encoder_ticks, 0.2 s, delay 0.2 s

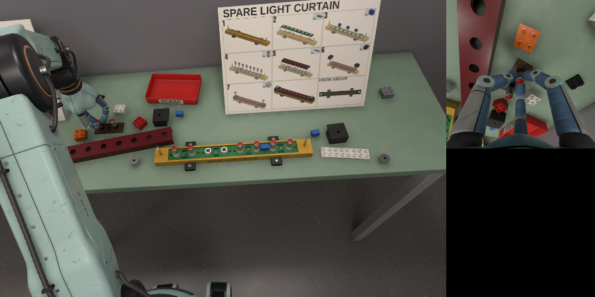R joints -22 37 82 -5 53 24, 519 219 40, 0 0 -100, 100 1 0, 12, tips 0 -14 147, 11 6 147, -13 7 147. Torso joints 253. Base. Camera -29 -196 722, 53 5 -85, -3 -100 -7
1793,2473,2979,1996,2647,2327,12,0,-14,147,11,6,147,-13,7,147,253,0,0,2048

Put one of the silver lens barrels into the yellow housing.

1791,2445,2967,1998,2686,2325,0,0,-8,144,4,2,143,-6,4,143,253,0,0,2048
